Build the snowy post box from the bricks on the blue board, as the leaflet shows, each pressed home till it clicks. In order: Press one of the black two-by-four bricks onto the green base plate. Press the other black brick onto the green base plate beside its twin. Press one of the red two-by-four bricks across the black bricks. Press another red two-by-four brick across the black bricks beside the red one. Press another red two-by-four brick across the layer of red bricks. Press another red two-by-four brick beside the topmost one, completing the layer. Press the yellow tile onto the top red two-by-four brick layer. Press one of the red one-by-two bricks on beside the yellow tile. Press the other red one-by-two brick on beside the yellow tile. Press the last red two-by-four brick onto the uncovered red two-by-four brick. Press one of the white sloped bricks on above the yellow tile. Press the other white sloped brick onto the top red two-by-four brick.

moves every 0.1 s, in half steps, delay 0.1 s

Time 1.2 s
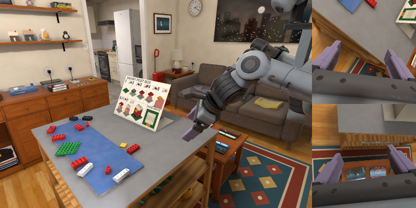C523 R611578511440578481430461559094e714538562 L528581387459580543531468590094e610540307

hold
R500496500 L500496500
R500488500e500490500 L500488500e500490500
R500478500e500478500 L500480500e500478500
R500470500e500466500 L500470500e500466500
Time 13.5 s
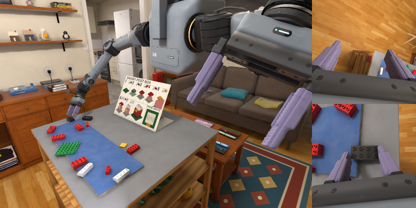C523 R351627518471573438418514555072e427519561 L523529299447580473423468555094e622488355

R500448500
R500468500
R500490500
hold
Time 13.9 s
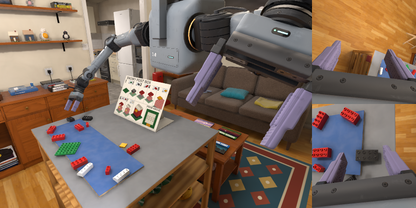C523 R351620518471573438418514555078e429515564 L523529299447580473423468555094e622488355

hold
R494516492501508498500
R490532486502518494500
R491538482502520492500
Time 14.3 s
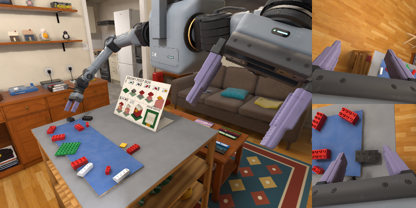C523 R351622517470573439420515558078e429516564 L523529299447580473423468555094e622488355

R492538487502518494500
R495536490501512496500
R502534494
R503526497
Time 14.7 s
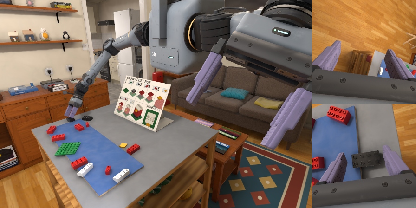C523 R349630514466575444428518567078e426520560 L523529299447580473423468555094e622488355

R503518499500500500471
R500510500
R500506500
hold
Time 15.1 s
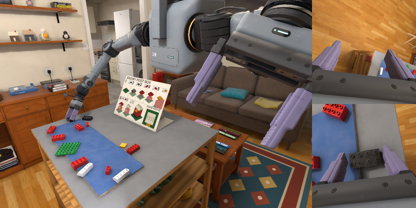C523 R350634514466576444428518567068e426523558 L523529299447580473423468555094e622488355

hold
hold
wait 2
R503472497501494503500
R506444489501488503500
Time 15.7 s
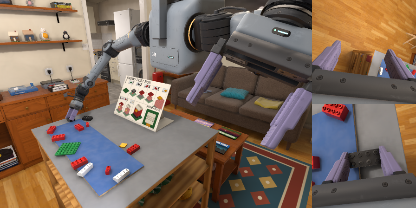C523 R350633514467576444428518567063e426523557 L523529299447580473423468555094e622488355

R514426471503482503500
R525422443503476503500
R534436423503472503500
R540454410503472503500
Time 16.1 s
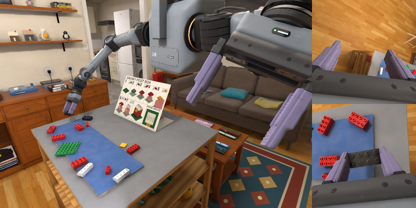C523 R354617505473576441418514556062e428514563 L523529299447580473423468555094e622488355

R543472401503472505500
R544482399503472505500e479494480
R544492397501472504500
R544500399501474504500
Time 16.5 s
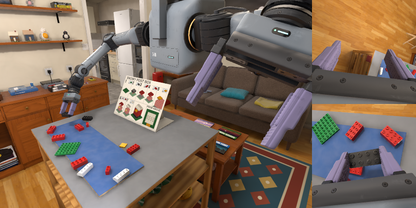C523 R364611483483576438408509537062e427512562 L523529299447580473423468555094e622488355

R546510399501474504500
R544514397501472504500
R544520399501472504500
R544526403500474506500
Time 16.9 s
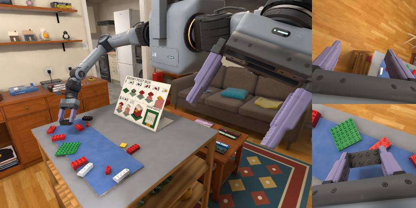C523 R374614460494576436402506517062e420515553 L523529299447580473423468555094e622488355

R544534405500474506500e467522434
R540540410500474506500e467524426
R529542432501478504500
R522544459501484503500
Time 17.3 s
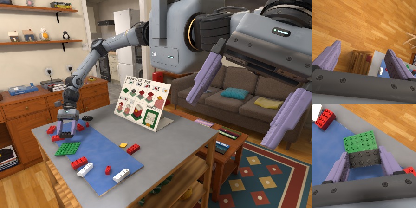C523 R383622440503576435400501496062e412520538 L523529299447580473423468555094e622487355

R511526480499492502500
hold
hold
hold
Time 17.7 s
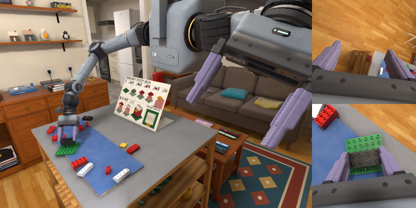C523 R385627436506576436400500491062e410524531 L523529299447580473423468555094e622487355

R500512500
R499524502
R502522501
R502514501
